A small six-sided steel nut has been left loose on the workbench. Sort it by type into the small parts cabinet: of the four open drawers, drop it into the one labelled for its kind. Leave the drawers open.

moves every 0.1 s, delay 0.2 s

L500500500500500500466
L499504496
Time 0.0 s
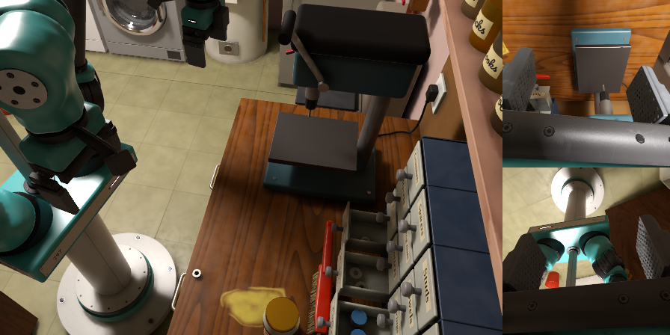C551 R442614336499600500463500407094 L475628432499600500538501593094

L499511488500499500500
L498520478
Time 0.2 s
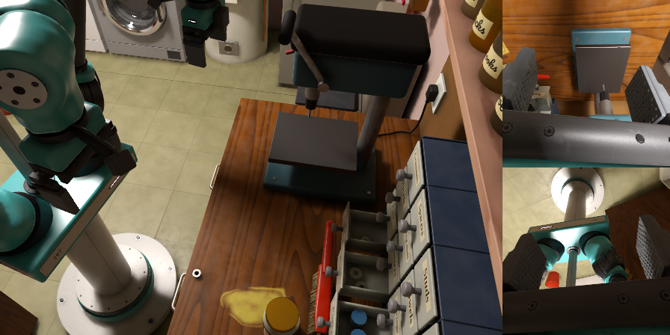C551 R442614336499600500463500407094 L475629431499600500538501593082

L496529469500498500500
L495533463
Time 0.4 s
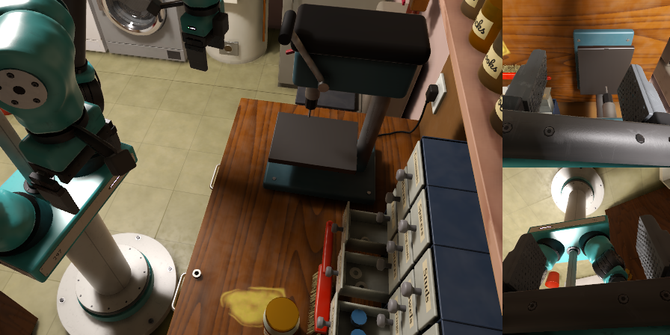C551 R442614336499600500463500407094 L475633427499600500537500593064

L496535462500499500500
L496535462500499500500
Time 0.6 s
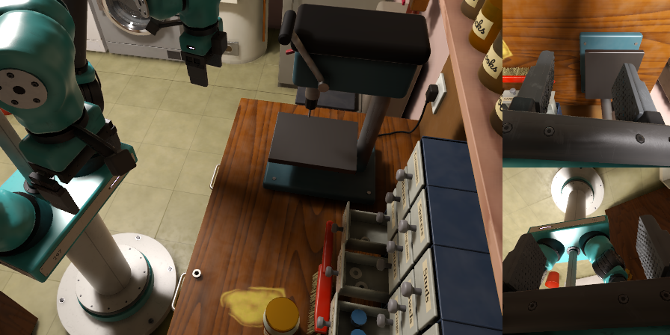C551 R442614336499600500463500407094 L474640419499600500535500593060

L495534463499498500500
L496534463
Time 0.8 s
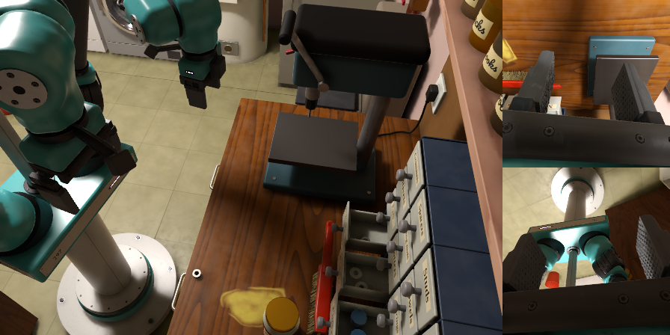C551 R442614336499600500463500407094 L473648411499600500535500594060

L496535463500499500500
L496536463500499500500
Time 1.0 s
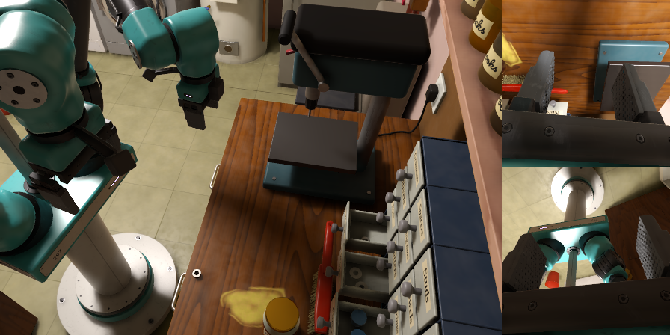C551 R442614336499600500463500407094 L472656403499600500533500594060

L496536463499498500500
L495535463
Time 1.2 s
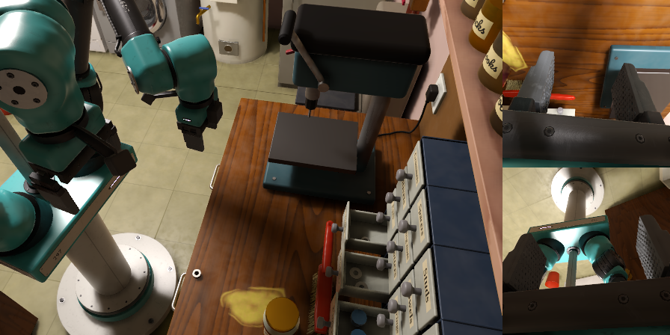C551 R442614336499600500463500407094 L471664394499600500532500595060

L495536464500498499500
L496536465
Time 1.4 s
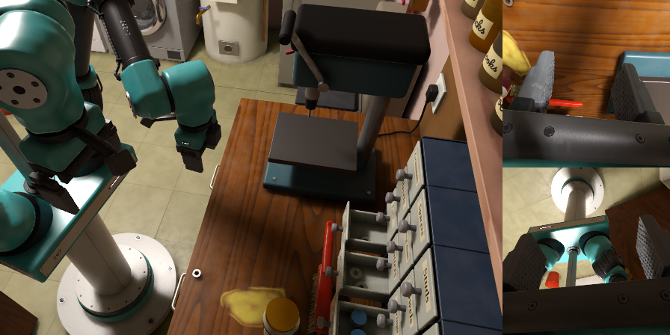C551 R442614336499600500463500407094 L470671386499600500531500595060

L496537464500498500500
L496536465499498500500
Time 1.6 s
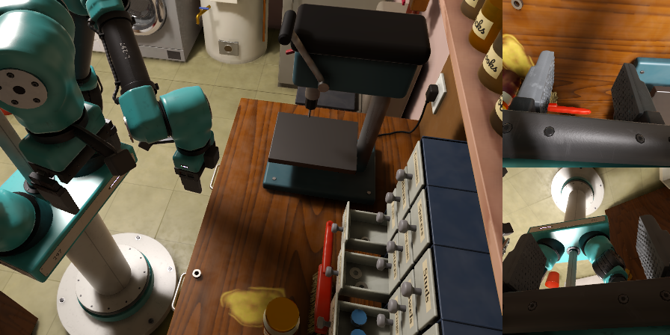C551 R442614336499600500463500407094 L469680378500600500530500595060

L496538465499498500500
L496538467500498500500
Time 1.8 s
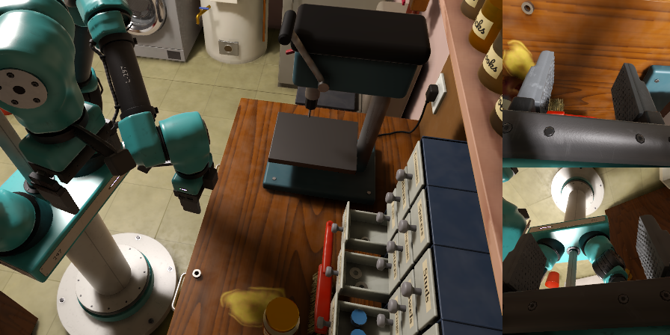C551 R442614336499600500463500407094 L468688371500600500528500596060

L496539467500497500500
L496539469499497500500
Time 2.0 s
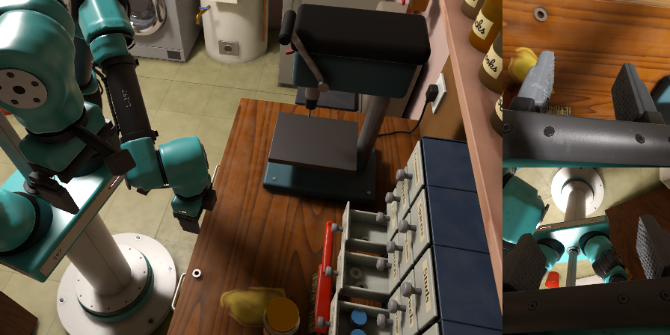C551 R442614336499600500463500407094 L467696363499600501526500596060

L496541471499496500500
L497537478500496499500
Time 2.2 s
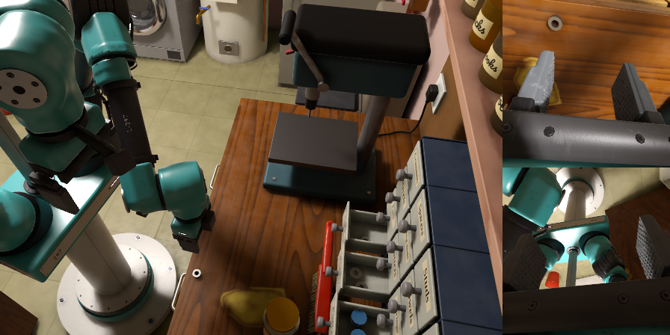C551 R442614336499600500463500407094 L466705356499600500524500597060

L498529487500497499500
L500516494499498500500
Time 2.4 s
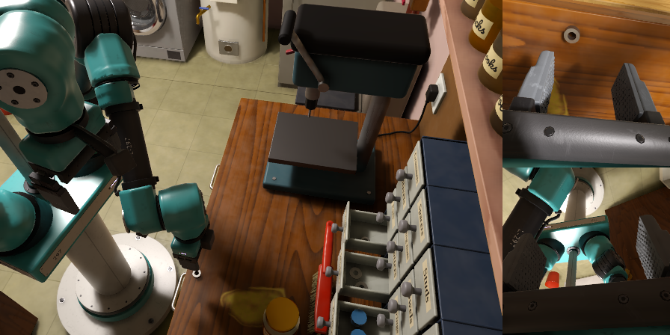C551 R442614336499600500463500407094 L466713351500600501521499598060

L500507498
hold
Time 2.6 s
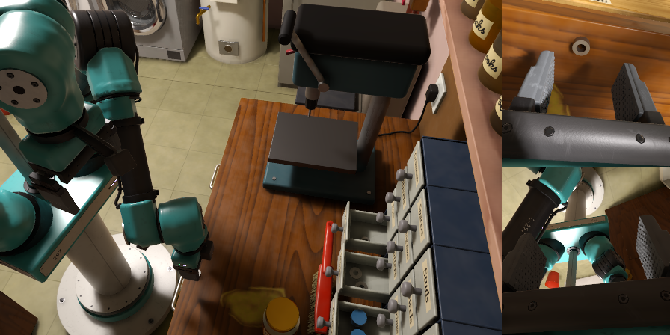C551 R442614336499600500463500407094 L465717349500600500519500598060

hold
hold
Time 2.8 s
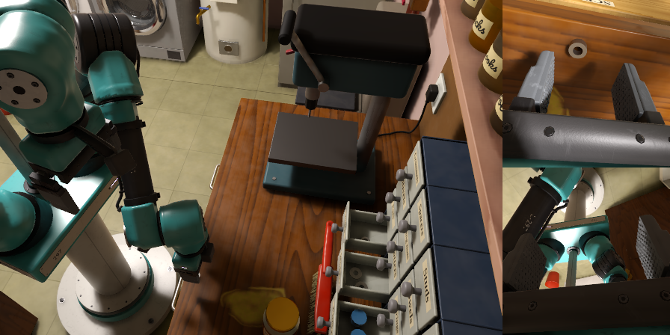C551 R442614336499600500463500407094 L465718349500600500519500598060

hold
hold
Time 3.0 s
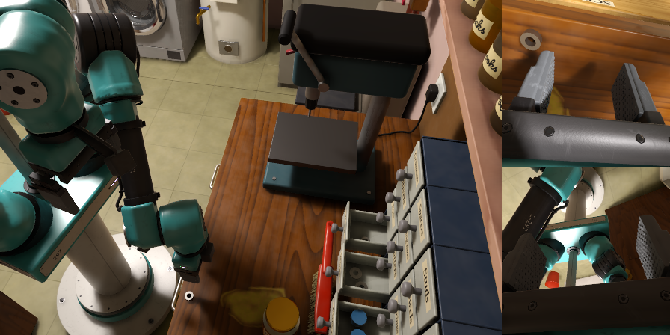C551 R442614336499600500463500407094 L465718349500600500519500598060

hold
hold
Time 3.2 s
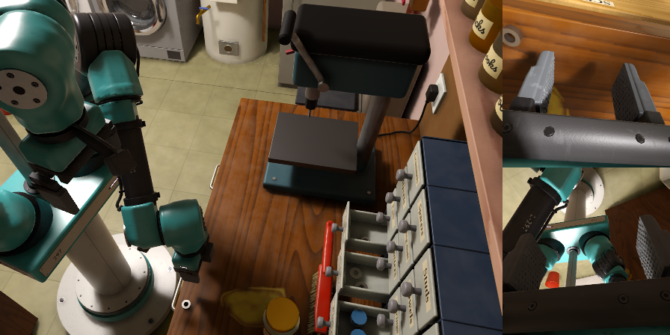C551 R442614336499600500463500407094 L465718349500600500519500598060

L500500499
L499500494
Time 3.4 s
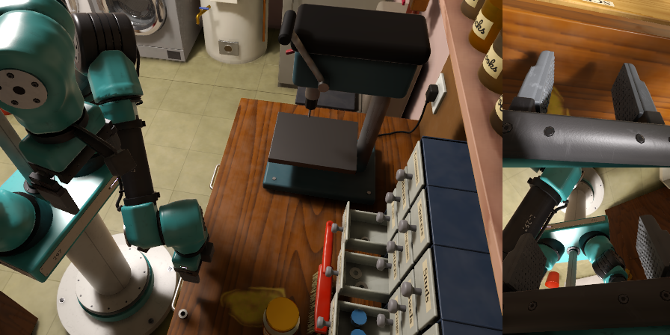C551 R442614336499600500463500407094 L465718349500600500519500598060

L497500486
L494500474
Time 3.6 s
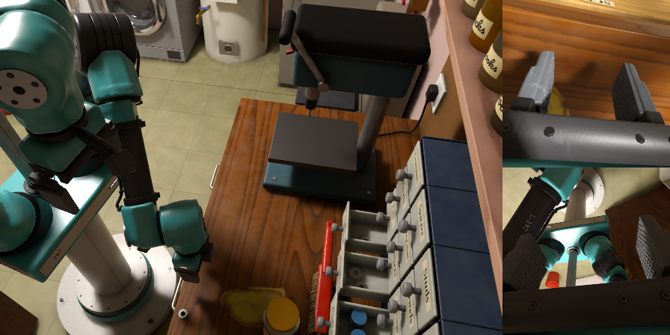C551 R442614336499600500463500407094 L465718348500600500519500598060

L491500465
L490500461
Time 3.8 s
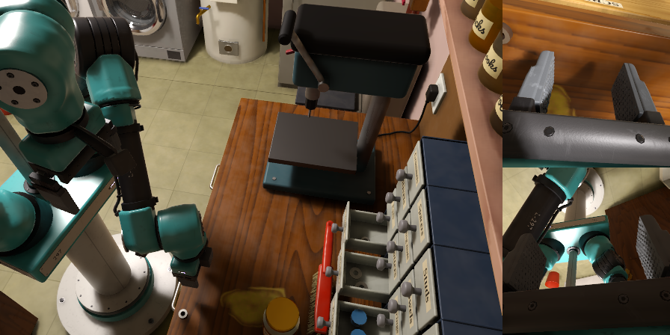C551 R442614336499600500463500407094 L464718343500600500519500598060

L491500462
L493500471
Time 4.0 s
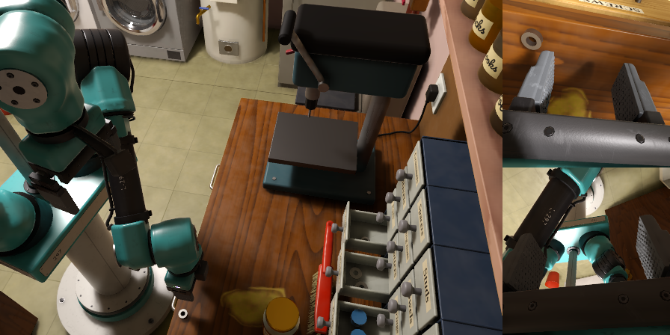C551 R442614336499600500463500407094 L462717335500600500519500598060

L495500481
L498500491
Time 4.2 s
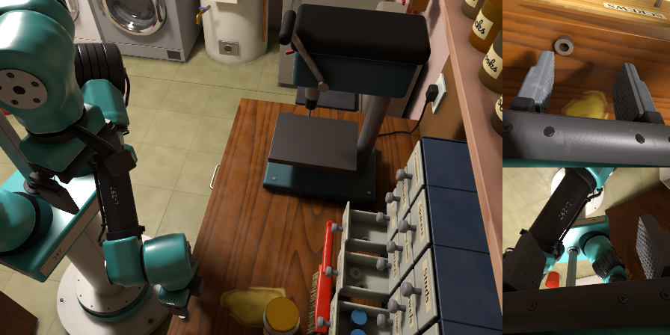C551 R442614336499600500463500407094 L460718328500600500519500598060

hold
hold
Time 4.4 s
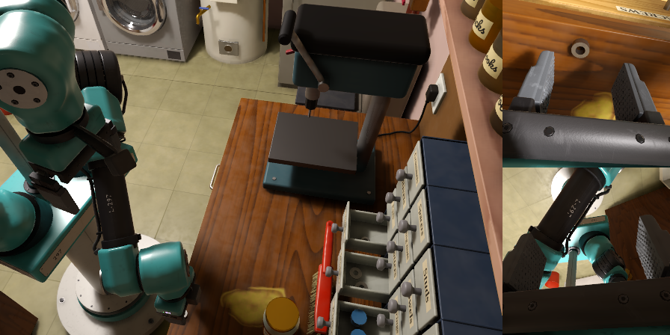C551 R442614336499600500463500407094 L460718325500600500519500598060

hold
L499506500500500500478
L499512499
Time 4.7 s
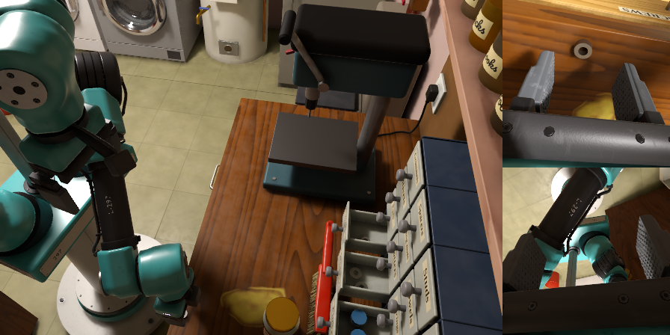C551 R442614336499600500463500407094 L460718325500600500519500598060

L499518498
L498520497
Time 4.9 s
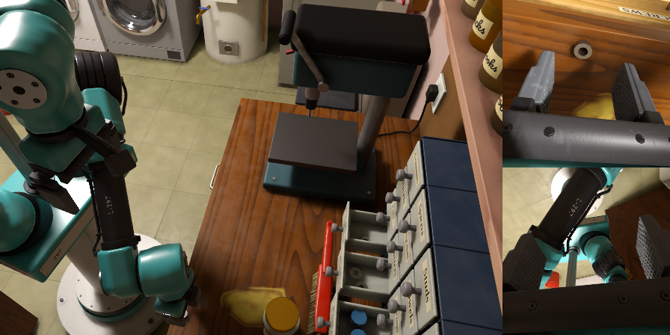C551 R442614336499600500463500407094 L460719325500600500519500598051

L498518498
L499512500
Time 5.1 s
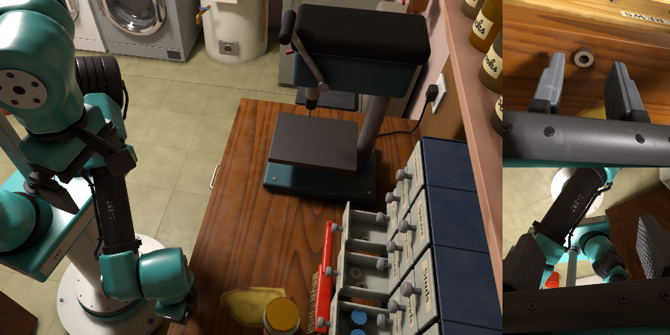C551 R442614336500600500463500407094 L460722325500600500519500598038

L500506500
hold
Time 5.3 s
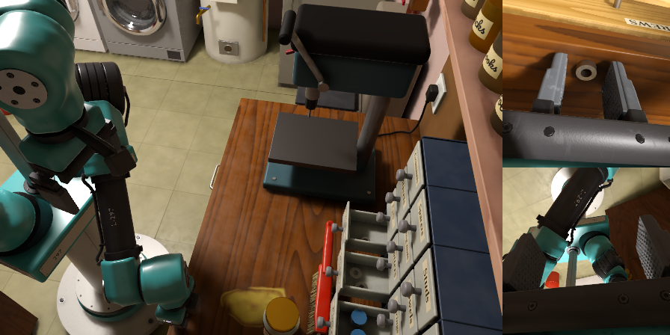C551 R442614336499600500463500407094 L459727324500600500519500598038

L500500500
L500500500500500500462
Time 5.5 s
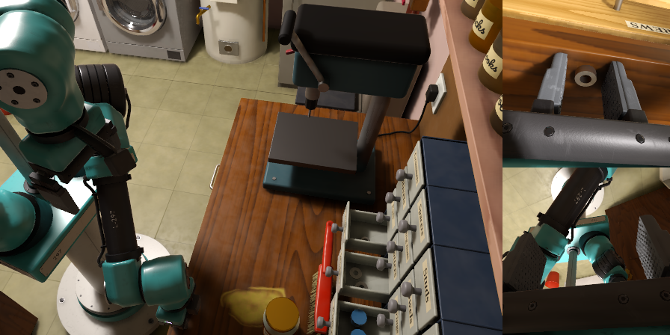C551 R442614336499600500463500407094 L459728324500600500519500598038

hold
hold
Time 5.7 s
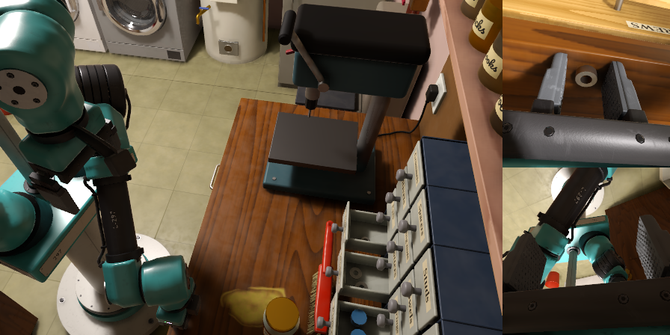C551 R442614336499600500463500407094 L459728324500600500519500598037

hold
hold
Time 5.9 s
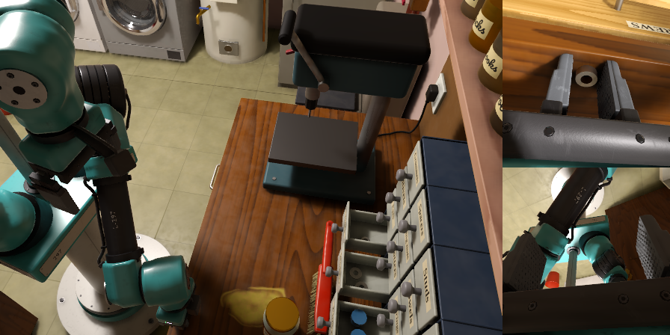C551 R442614336499600500463500407094 L459728324500600500519500598019

hold
hold
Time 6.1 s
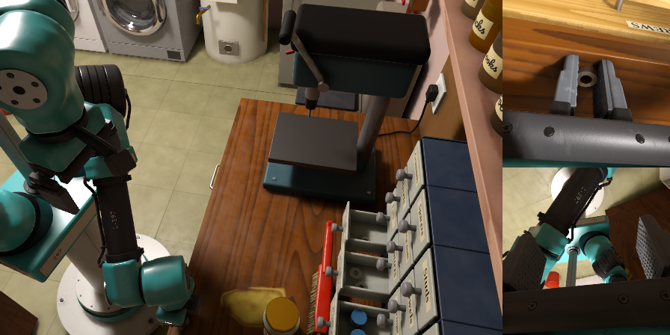C551 R442614336499600500463500407094 L459728324500600500519500598018

hold
L505491502500500499500
L512480505500500498500
L520469508499500496500
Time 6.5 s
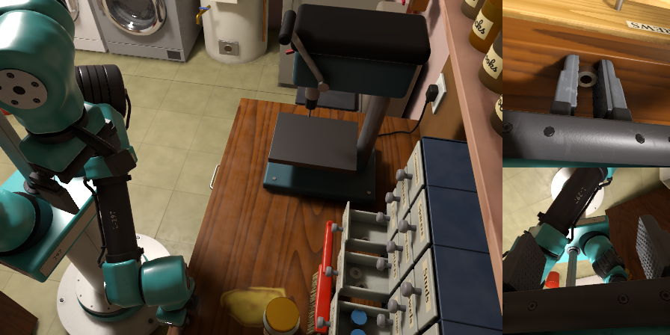C551 R442614336499600500463500407094 L459728324500600500519500598018

L527461511499500495500
L532459513499499495500
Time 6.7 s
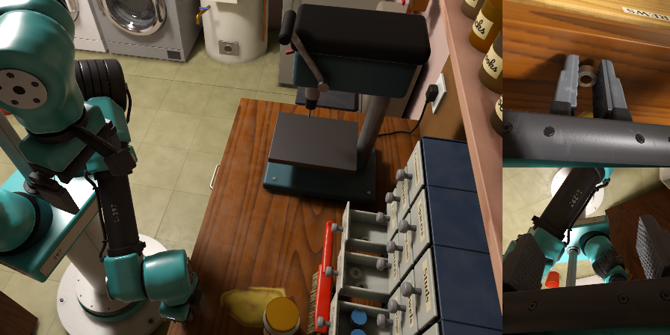C551 R442614336499600500463500407094 L464720326503600499519500598018

L536461515499499495500
L537466516500500495500
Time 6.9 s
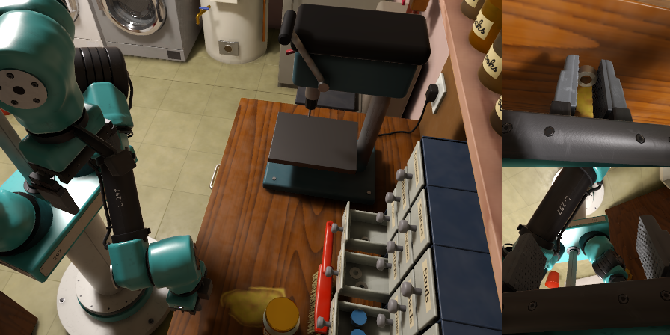C551 R442614336500600500463500407094 L469713328506600499519500598018

L540468516500500495500
L542471517499500495500
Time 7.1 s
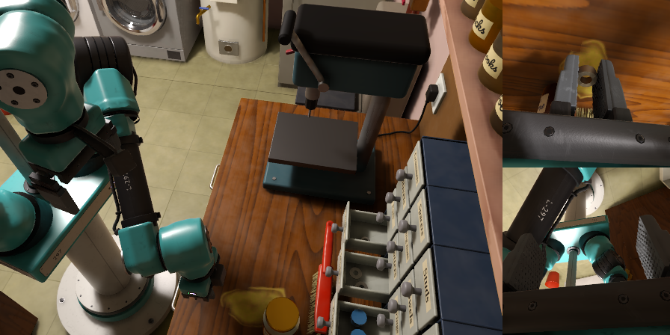C551 R442614336500600500463500407094 L479703333511599498519500598018

L543474518499500494500
L545478519499500495500
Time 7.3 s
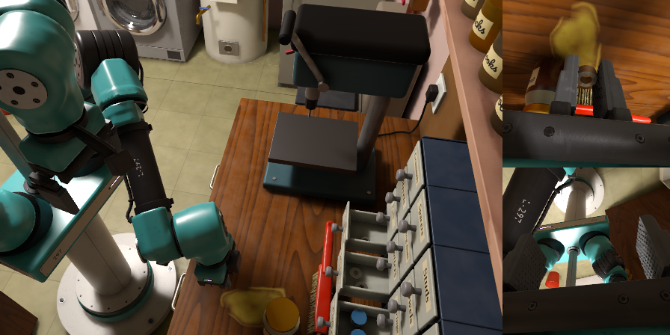C551 R442614336500600500463500407094 L486698335513599498519500598018

L546481519499500495500
L547483519499500495500
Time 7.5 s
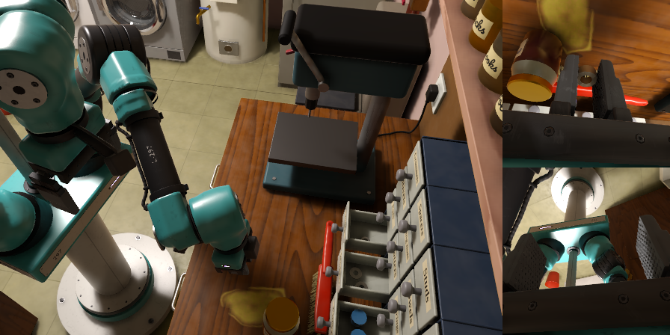C551 R442614336500600500463500407094 L496693339517598497519500598018

L548485520500500495500
L549489521500499496500
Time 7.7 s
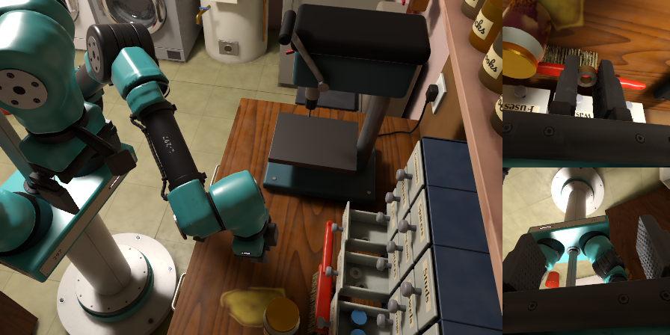C551 R442614336500600500463500407094 L508687345521598496519500598018

L549490520499499496500
L550492521499500495500
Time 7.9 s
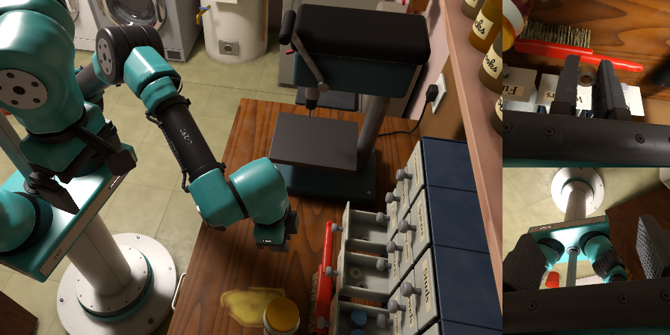C551 R442614336500600500463500407094 L519685349524597496518500598018

L549494521499500495500
L548496520499500496500
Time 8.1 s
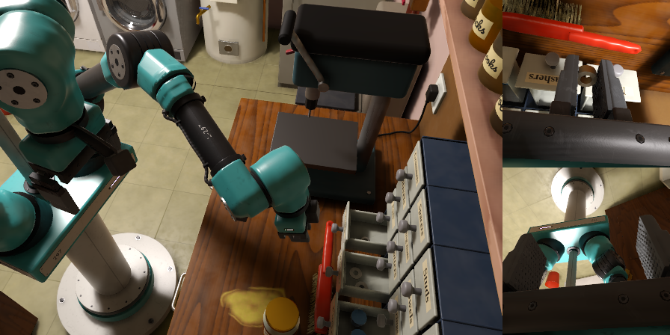C551 R442614336500600500463500407094 L527683353526596495518500598018

L547497519500500496500
L538499516500500497500
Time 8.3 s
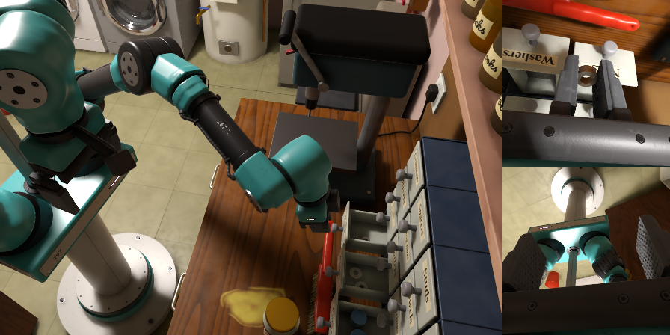C551 R442614336500600500463500407094 L541682358530595494519500598018

L526500511500500498500
L514500506500500498500
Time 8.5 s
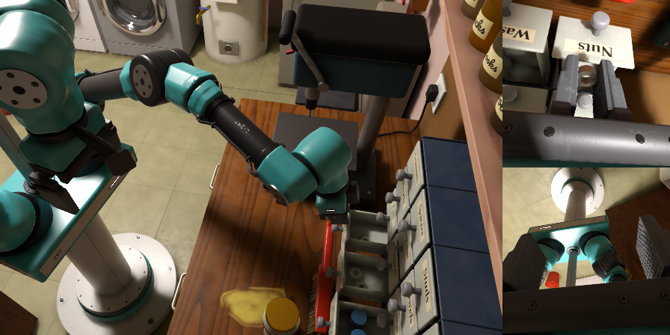C551 R442614336500600500463500407094 L550682362532595494519500598018

hold
hold
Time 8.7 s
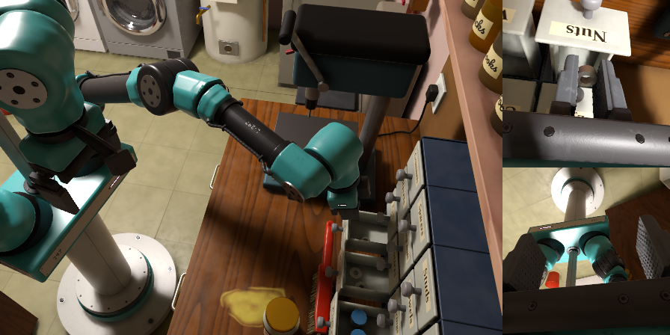C551 R442614336499600500463500407094 L553682363533594494519500598018

hold
L507507497499500497500
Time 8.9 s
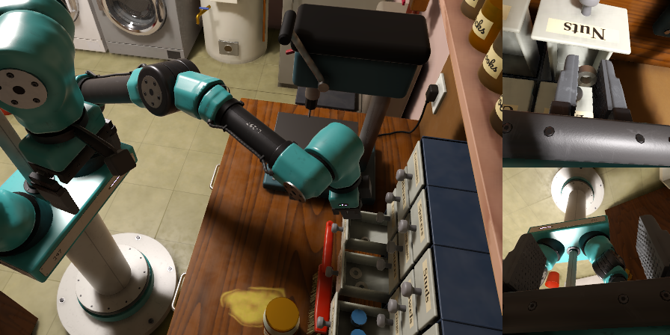C551 R442614336500600500463500407094 L553682363534594494519500598018

L515515495499500494500
L517522495499500494500
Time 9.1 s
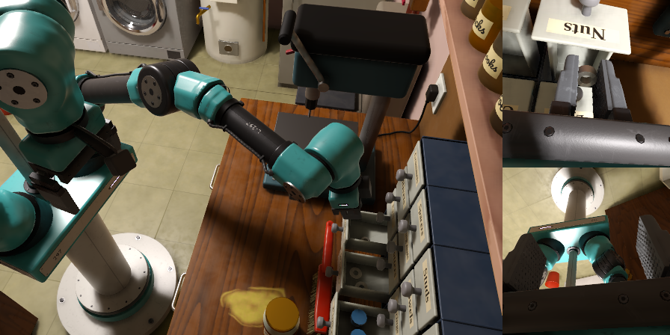C551 R442614336500600500463500407094 L554683363535593493519500598018

L515522496499500495500
L512520497
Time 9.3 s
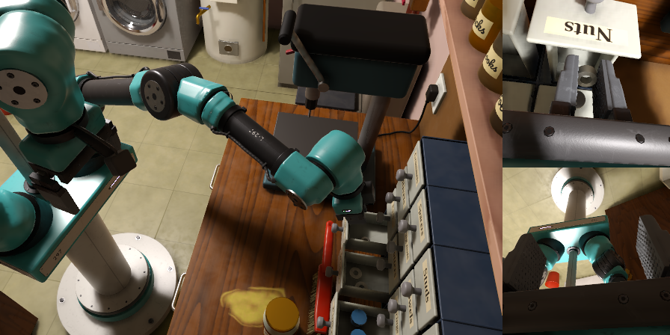C551 R442614336500600500463500407094 L558687362539592493519500598018

L509517498
L505510499
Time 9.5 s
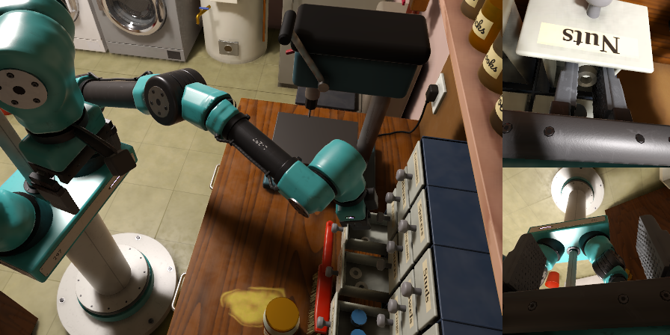C551 R442614336500600500463500407094 L561692361541591493518500598018

hold
hold
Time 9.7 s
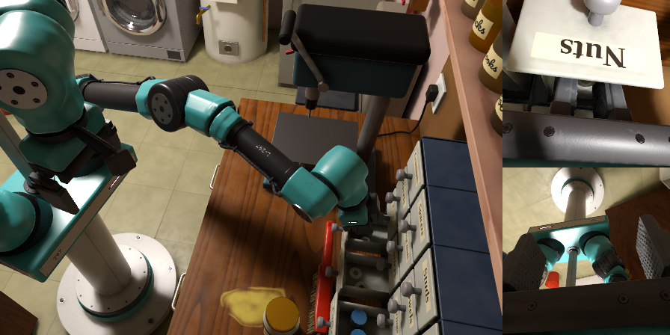C551 R442614336500600500463500407094 L562694361541591493519500598018

hold
L499500500500500500510
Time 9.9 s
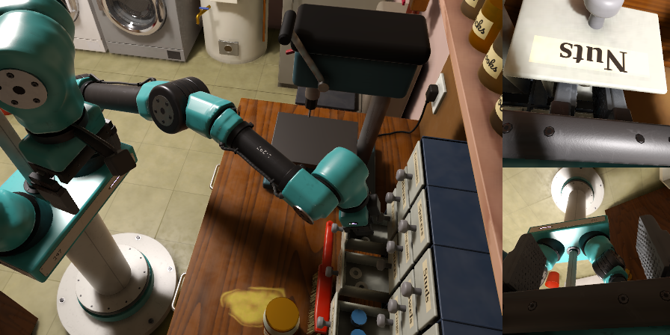C551 R442614336499600500463500407094 L562695361542591492519500598018

hold
hold
hold
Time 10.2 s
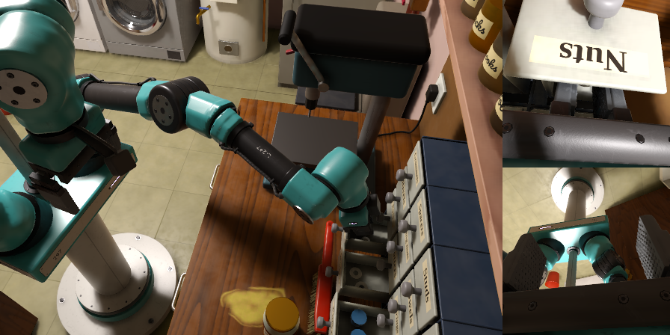C551 R442614336499600500463500407094 L562695361542591493519500598025

L500498500
L497491501
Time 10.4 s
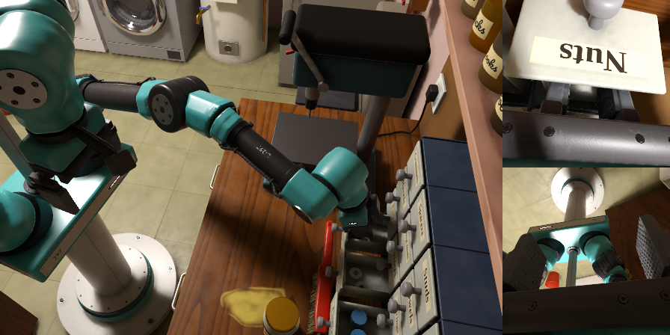C551 R442614336499600500463500407094 L562695361542591492519500598028

L492483501
L485471502
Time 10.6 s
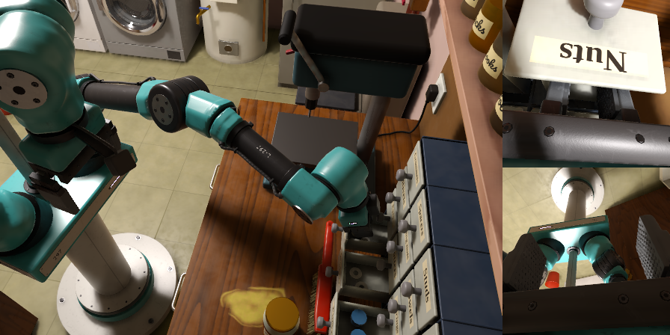C551 R442614336499600500463500407094 L562694361542591492519500598028

L479461503500500502540
L475457504500500504540
